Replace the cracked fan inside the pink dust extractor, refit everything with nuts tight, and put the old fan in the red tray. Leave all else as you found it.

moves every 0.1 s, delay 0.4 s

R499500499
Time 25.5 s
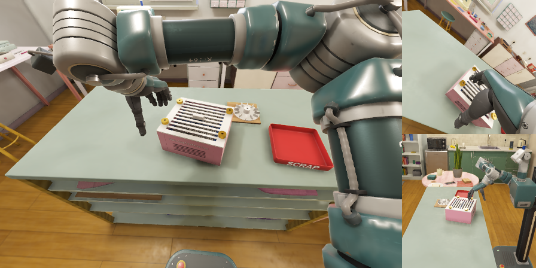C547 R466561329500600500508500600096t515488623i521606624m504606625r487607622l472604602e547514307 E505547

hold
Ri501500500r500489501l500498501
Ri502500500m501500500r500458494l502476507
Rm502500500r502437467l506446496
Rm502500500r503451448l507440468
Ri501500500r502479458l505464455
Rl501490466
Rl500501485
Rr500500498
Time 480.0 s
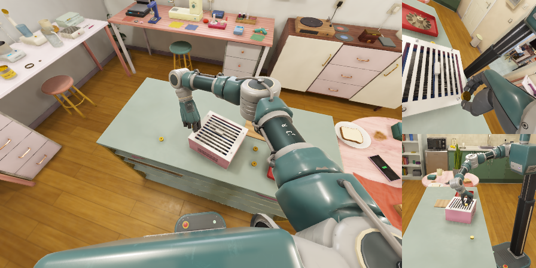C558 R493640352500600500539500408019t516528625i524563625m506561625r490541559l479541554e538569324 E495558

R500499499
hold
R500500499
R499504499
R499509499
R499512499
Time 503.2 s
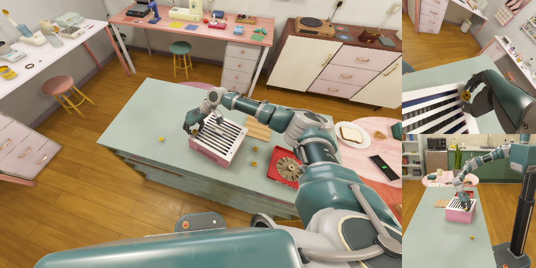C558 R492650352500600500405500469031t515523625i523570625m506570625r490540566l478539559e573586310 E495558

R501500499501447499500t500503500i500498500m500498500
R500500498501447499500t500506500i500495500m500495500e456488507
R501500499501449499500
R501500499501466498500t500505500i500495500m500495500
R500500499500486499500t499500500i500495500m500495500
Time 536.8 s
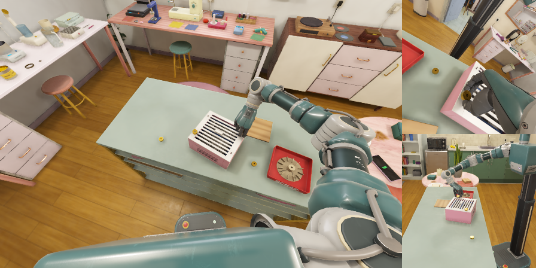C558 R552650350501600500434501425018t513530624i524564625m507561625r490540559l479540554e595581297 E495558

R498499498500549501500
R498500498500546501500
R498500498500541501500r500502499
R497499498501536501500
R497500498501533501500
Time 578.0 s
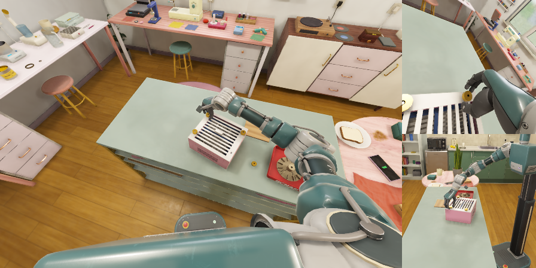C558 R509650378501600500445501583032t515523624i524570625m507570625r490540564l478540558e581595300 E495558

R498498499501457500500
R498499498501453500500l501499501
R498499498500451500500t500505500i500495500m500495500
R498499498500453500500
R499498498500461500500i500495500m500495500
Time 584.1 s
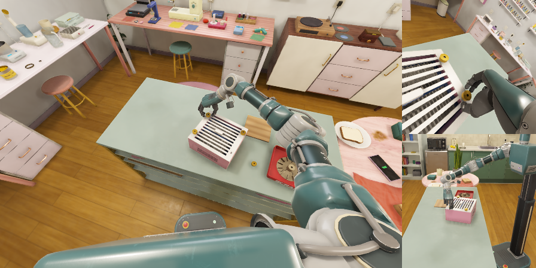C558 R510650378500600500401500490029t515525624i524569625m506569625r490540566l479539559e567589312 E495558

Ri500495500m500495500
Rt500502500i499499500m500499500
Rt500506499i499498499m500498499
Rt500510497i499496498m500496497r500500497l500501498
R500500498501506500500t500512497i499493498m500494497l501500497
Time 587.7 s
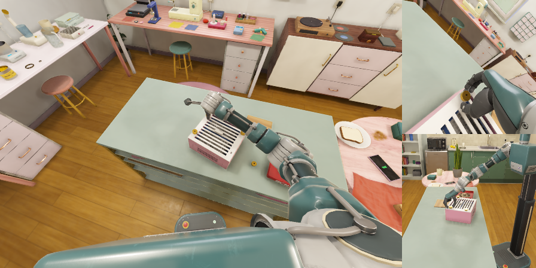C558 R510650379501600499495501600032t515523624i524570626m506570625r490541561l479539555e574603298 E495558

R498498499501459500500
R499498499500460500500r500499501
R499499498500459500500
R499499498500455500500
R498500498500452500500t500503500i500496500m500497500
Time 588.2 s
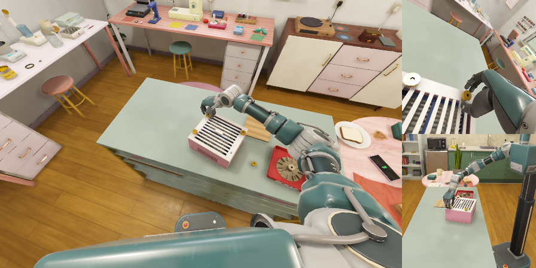C558 R510650378501600500423501563031t515524624i524570626m506570625r490541565l479539559e580592303 E495558

R498499499500453500500t500505500i500494500m500495500
R498499498500456500500i500494500
R499499498500469500500t500504500i500494500m500495500
R499499498500486500500t500499500i500494500m500495500
Ri500496500m500495500
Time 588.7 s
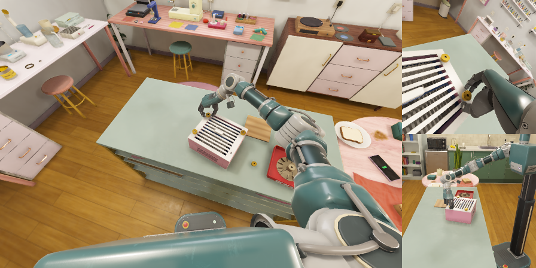C558 R510650378500600500401500488028t515525624i524568626m506568625r490540566l479539560e563588313 E495558

R500500498501500499500i499500499m500495500
R500500498t500505499i499496499m500499500
Rt500510498i499494498m500499498r500500498l500500499
Rt500511498m500498498r500500497l500500497
R500499498500501499500m500497498r500500497l501500497
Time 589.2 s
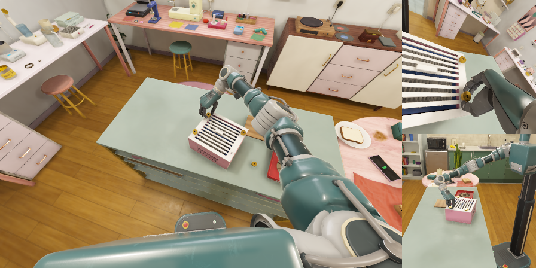C558 R510650378499600499412499453021t516525625i525561626m506562625r490540566l479539560e553584318 E495558

R500499499500515500500i499494498r500500497
R500500499500533500500t501509498m500496499r500500497l501501498
R500500498500544500500l500500498e550515476
R500500499500548500500t502510497i498493498m499495498r500500497l500500498
R500500499500548501500t503511497i498492498m499494497l500500498
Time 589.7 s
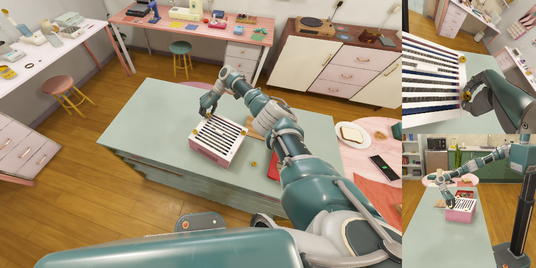C558 R510650378500600500410500456019t515527625i524561626m507561625r490540563l479539557e557586316 E495558

R499499499501545501500r500501497l500501498
R500499499501543501500m500494498l500501498e519506485
R500500499500541500500r500501498l500501498
R500500499500540500500
R500500499500542500500
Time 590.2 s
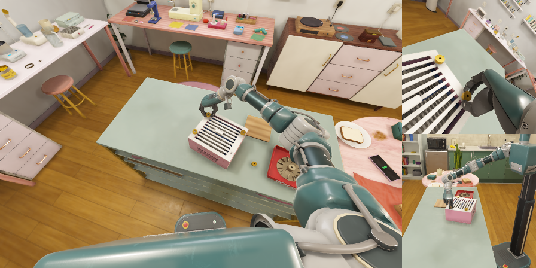C558 R510650378500600499406501534019t514528624i524561626m506562625r490540559l479540554e579591304 E495558

R500500499500546500500r500501499l500501499
R500500499500549500500
R500499499499550500500
R500499499499550500500
R500499499499551499500
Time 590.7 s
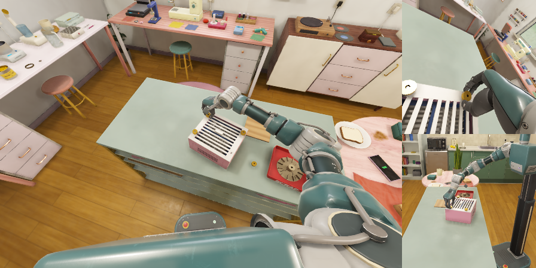C558 R510650378500600500456500590019t515528624i524561626m506562625r490541557l478541551e580598299 E495558

R500499499500551499500e453508511
R500499499500550500500m500496498r500501500
R500499498499537500500t501506499i499497499m500498499
R500499498499518499500t500501500i500501500m500501500r500499500
R500499498500506499500t500499500i500502500m500501500r500499500
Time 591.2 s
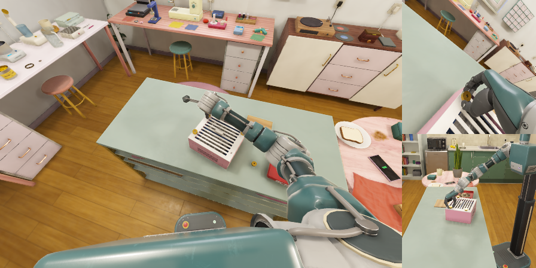C558 R510650379499600500545501589019t515527624i524561626m506561625r490542556l478542551e560607301 E495558

Rt500499500i500502500m500502500
R499499499500488500500t500499500i500502500m500502500
R498499500500467500500t500497500i500503500m500504500
R499499500501454500500t500496500i500508500m500506501r500498502l500499501e546495492
R499499499501450500500t500498500r500499506l501498505
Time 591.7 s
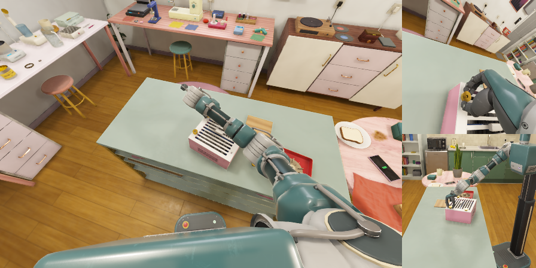C558 R511650378500600500579500561022t515525625i524562626m506562625r490542556l478542551e550607303 E495558

R498499498500449500500t500501500i500504500r500499505l501499504
R497499498500449500500t500502500m500502500l501499506
R498499499501449500500r500500502e535479498
R498499499501450501500r500500502l500499504
R499498499501454501500r500500502l500500502
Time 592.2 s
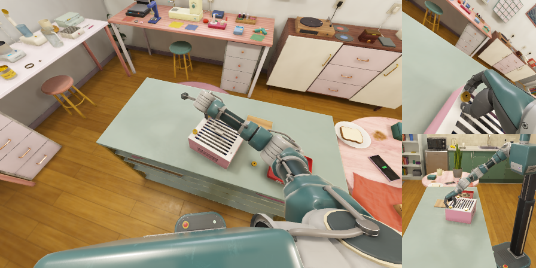C558 R510650379500600499525500597033t515522625i524570626m506569626r490540560l478540554e570604300 E495558

R498498499501458501500r500500502l500500501e510478509
R498498499501460501500r500500502
R499498500501461500500
R499499499500460500500
R498499499500458500500
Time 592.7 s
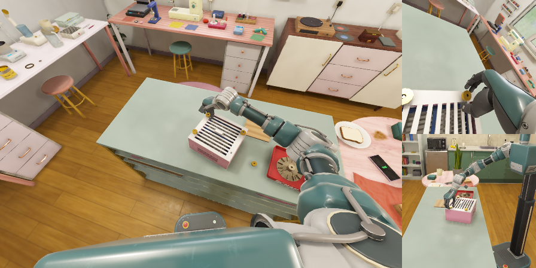C558 R510650378501600499441501580032t515523625i524570626m506570626r490540564l479539559e582593301 E495558

R498499498500454500500
R498499498501452500500t500506500i500493500m500494500
R498499498501453500500
R499500498500459500500t500505500i499492500m500494500
R499499498500475499500t500500499i499492500m500494500
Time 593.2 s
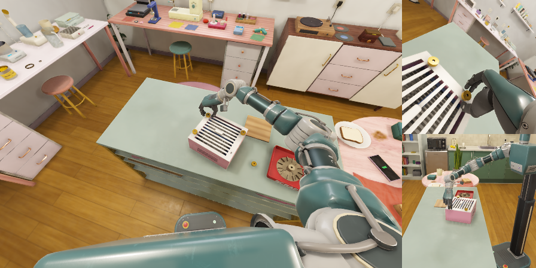C558 R510650378501600499404501526032t515523625i524570626m506570626r490540565l479539559e576590307 E495558

R499499497500490499500i500497499m500494499
Rt499501500m500494500
Rt500507499i500495499m500499499
Rt501511498i499493499m500497498r500500498l500500498
Rt501514497i499492498m499495497r500500497l501500497
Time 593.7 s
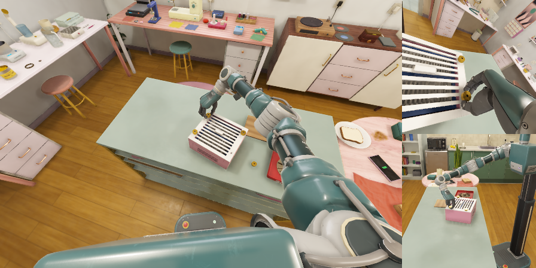C558 R510650378500600500411499454021t516526625i524561627m506562626r490540565l479539559e554584317 E495558

R500500499501504499500t501511498i499494498
R500500499501520500500r500500497l501501497
R500500499500537500500t501511497i498493498r500500497e545514481
R500500499500546500500t501512497l500500498
R500500500500549501500m500494498r499500497l500500498
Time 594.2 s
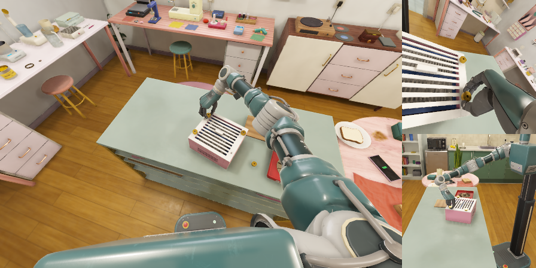C558 R510650378500600500412500453018t516527625i524560626m506562626r491540564l479539558e553584318 E495558

R500500500500548501500i498492497m500493497l500500498
R500500499500545501500r500501498l500501498
R500500499500543501500e516513482
R500500499500542500500
R500500499500542500500t502511497r499501499l500501499
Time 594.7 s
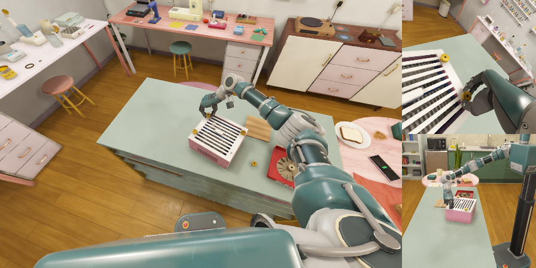C558 R510650378500600499403501523018t515529624i525560626m506562626r490540559l479540554e577590306 E495558

R500500499500543500500
R501500499500546500500
R501500499500549500500t502510498m500494498r500501499l500500499
R501499499500550500500t502511497i498491497
R500499499500550499500r500502499
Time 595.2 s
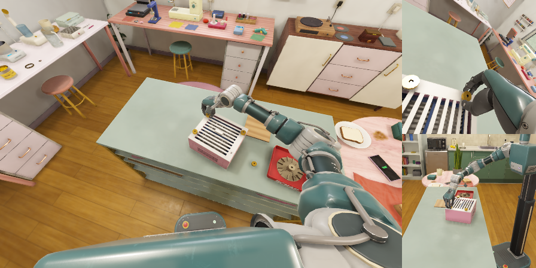C558 R510650378500600499448501585018t515528624i525560626m506562625r490541557l478541552e580597299 E495558

R501500499499551499500
R501499499499551500500
R500499498500547500500t501509498i498494498m500496498e454501512
R500499498500530499500t500504499i499498499m500499499
Rt501500500i500501500m500501500
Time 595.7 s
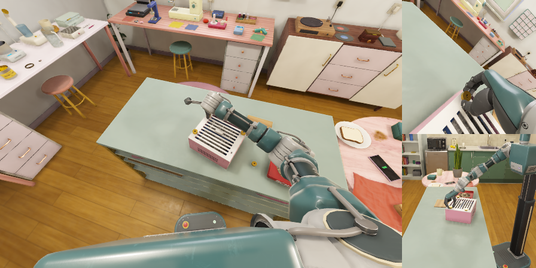C558 R510650379500600500534500594018t516528624i525560626m506561625r490543556l478542551e562607300 E495558

R500499499500503500500t500499500i500502500m500502500
R500499499500498500500t500499500i500502500m500502500
R499499499500480499500t500499500i500503500m500503500
R498499499500461499500t500496499i500507500m500507500r500499501l500499501
R499498499500451500500t499496500i500508500r500498504
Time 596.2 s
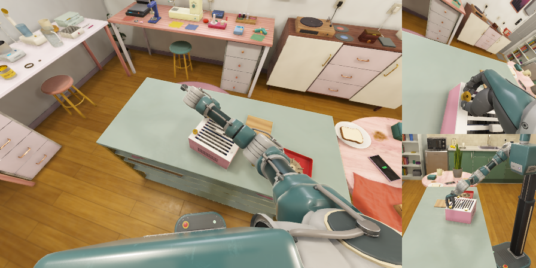C558 R511650378500600500579500562021t516526625i525561626m506562625r490543556l478542551e550607303 E495558

R499498499501449500500t499497500i499505500l500499504e548489491
R498499499501449500500t499501500r500498506l501499503
R497499498501449500500t500503500m501501500r500500504l501499506
R497500498500450501500r500500504l501499504
R498499499500451501500r500500502l501499504
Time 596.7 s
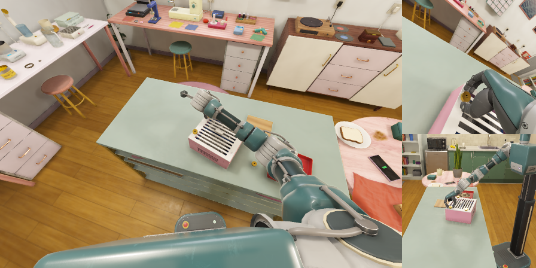C558 R511650379500600499543501590032t516522624i525568626m506568625r490542557l478541551e562607300 E495558

R498498499501454501500r500500502l500500502
R498498499501458501500r500500502e508478511
R499499499501460501500
R499498499501460500500r500499501
R498499498500459500500
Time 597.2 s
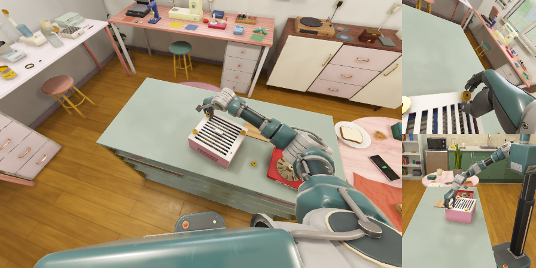C558 R510651379501600499455502589032t515524625i524570626m507570625r490541564l479539558e579598299 E495558

R498499499500456500500
R498500499500452500500t500503500i500497500m500498500
R498499498501452500500t500505500i500494500m500495500
R498499498501455500500t499505500i500494500
R499500498500467500500t499502500i500494500m500495500
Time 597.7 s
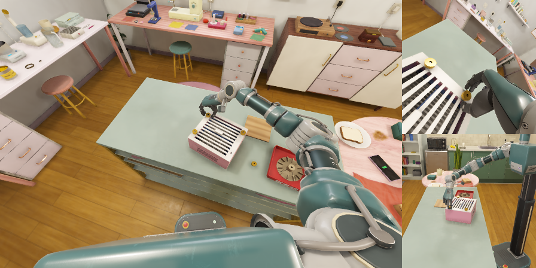C558 R510650378501600499403501526031t515524625i524570626m507570625r490540566l478539559e574590308 E495558

R499499498500483500500t500499500i500493500m500495500
Ri500498499m500495500
Rm500495500
Rt500502500i500497499m499500500
Rt500507499i499494499m500498499r500500499
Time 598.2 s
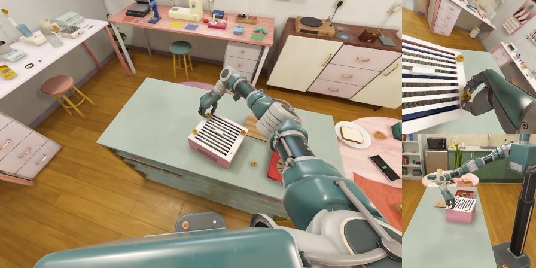C558 R510650378499600500411499455022t515527625i524563626m507564625r490540566l478539559e553584317 E495558

Rt501511498i499492499m500496498r500500497l501500498
R500500498500512499500t501513496i498491497m500494497
R500500499500529499500i498491497r500500497l501501497
R500500499500542500500r500500497e549515477
R500500499501548501500t502511497r500500497l500500498
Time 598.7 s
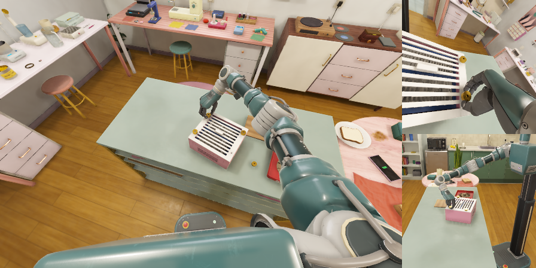C558 R510650378499600500412499453019t515528625i524562626m506562626r490540565l479539559e553584318 E495558

R500499499501548501500r500500497l500500498
R500499499500546501500
R500500499500544501500t503511497r500501497l500501498e520511481
R500500499500543501500e510516482
R501499499500542500500i498491497r500501498l500501498
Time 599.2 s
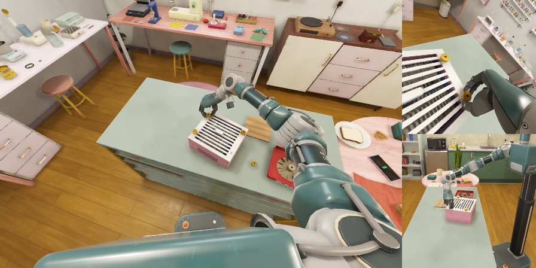C558 R510650378501600500403501522018t514528624i524562626m506561625r490540560l479540555e575591307 E495558

R500499499500544500500
R500500499500546500500
R500499499500548500500r500501499l500501499
R500499499500549499500
R501499499500550499500
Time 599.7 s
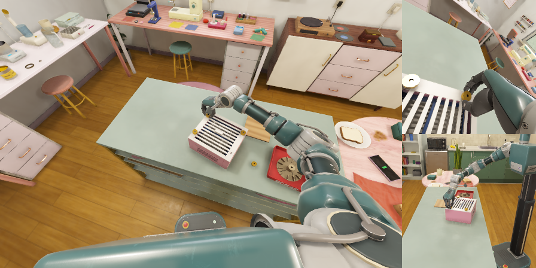C558 R510651378500600499441501580018t514529624i524562626m506561625r490541557l478541552e581596300 E495558

R501499499500550500500t503511498m500496499r499501499
R500499499499550500500e455508511
R499499499499550500500m500498500
R499499499499537499500t501506499i500496499m500499500
R499499499500518499500t500501500i500501500m500501500r501500500
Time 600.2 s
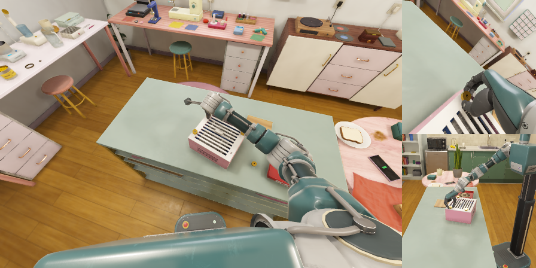C558 R511651379499600500534500594018t515528624i524561626m506560624r490542556l478542551e564608298 E495558

Rt501499499i500502500
R499499499500501500500t501499499i500502500m500502499
R499499499500488500500t501499500i500503500m500503500
R498498500500468500500t501498500i500504500m500504500
R500499499500455499500t501496500i500507500m500507501r499499502l500500502e545494492
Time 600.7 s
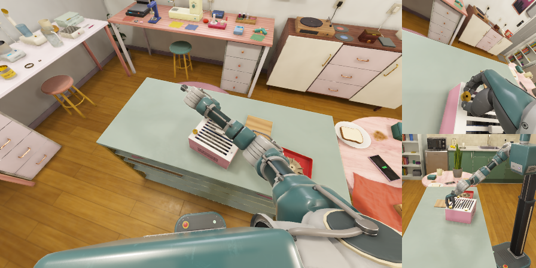C558 R511650379500600500577500564021t514525625i524562626m506560625r490542556l478542551e550609302 E495558

R499498499501450500500t500498500r499498506l501498505
R498498499501450500500t500501500i500503500r500499505l501497506
R498499498501450500500m500502500l500499503
R498499498501450500500r500500502l500500502
R498499499500451500500r500500502l500500502
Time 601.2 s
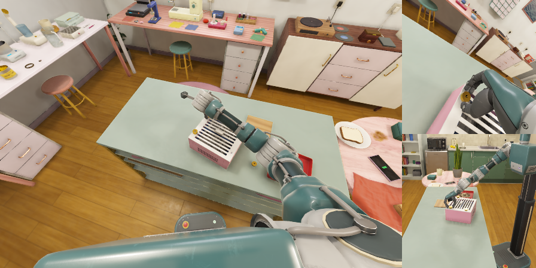C558 R511650379500600499530500595032t515522624i524569626m506568625r490541559l478542553e565607299 E495558

R498499499500453501500r500500502
R498499499501456501500r500500502e511476512
R499498499501458501500r500500502
R500498500501459500500l501499501
R498499499500459500500r500500501
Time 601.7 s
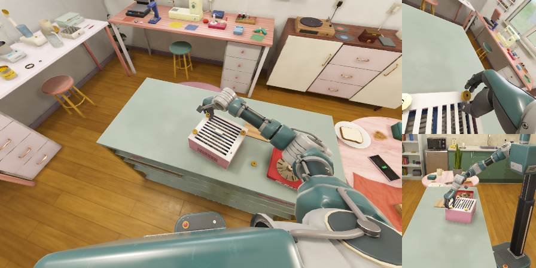C558 R510651379501600499452502588031t515524624i524570626m506570625r490541563l478540558e578600298 E495558

R498499499500456500500
R498499498500452500500t500501500i500498500m500499500
R498500498500452500500t500505500i500494500m500495500
R498500498501455500500
R499500498501464500500t500504500i500494500m500495500
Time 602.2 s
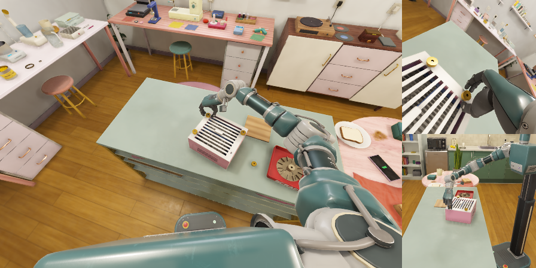C558 R510650378501600500402501521031t515524624i524570626m506570625r490541566l479539559e574591307 E495558

R500499498500480499500t500499500i500494500m500495500
R500499498500493499500i500494500m500495500
Ri500499500m500495500
Rt500505499i499497499m500499499
Rt500510498i499495498m500498498r500500499l500500499
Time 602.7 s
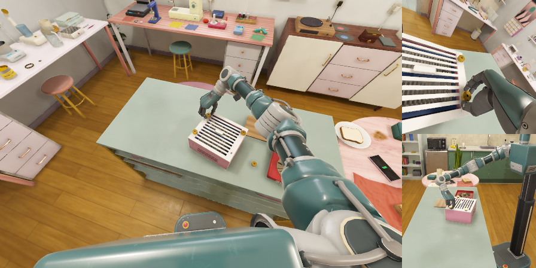C558 R510650378499600500411499455022t516527625i524563626m506564625r490541566l479539560e556586316 E495558

Rt500513497i499493498m500496498r500500497l500500497
R500500498500509499500t501515496i498491497m499493497l501500497
R499500498500526500500t501516496i498490497m499492497r500500497
R500500499500540500500t501517495r500500497l501501497e549515477
R500499499500547500500t502518495i498490497m500492497
R500500499500549501500i498490496m500491496r500500497l500500498
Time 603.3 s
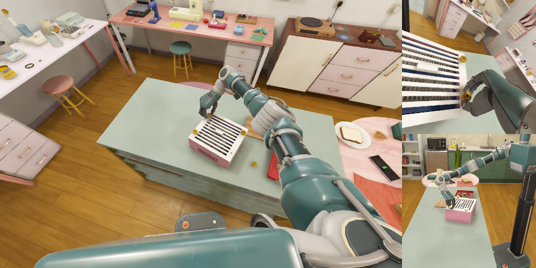C558 R510650378500600500411500454019t516528624i524561626m507562625r490541564l479539558e553585318 E495558

R500500500501547501500l500500498
R500500499501545501500r500501497l500500498e522512479
R499499499500544501500e507526477
R500499499500545500500e494533477
R501499500500548500500r499501499l500501499
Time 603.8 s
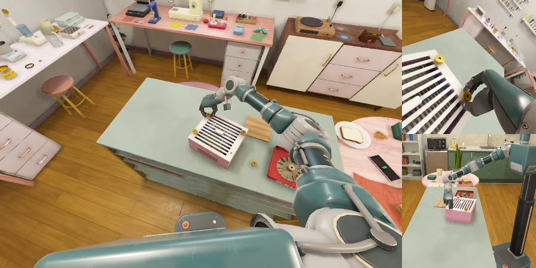C558 R510651378501600500407501536018t515529624i524561625m506562625r491540559l479540554e577592305 E495558

R501499500500550500500
R501499500500550500500
R501499500500550500500r500501499l500501499
R501499499500536500500
R501499499500517499500
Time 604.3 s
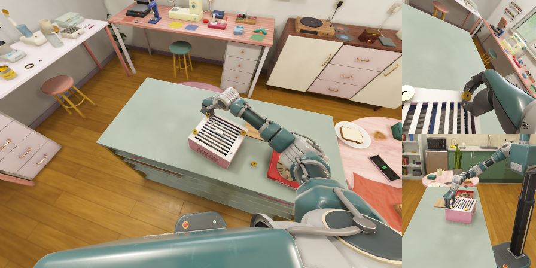C558 R510651378500600499457501590018t516529624i524561625m506562625r490542557l479540552e577603296 E495558

hold
hold
R500499499500518500500
R500498499500534500500
R499498499500527500500
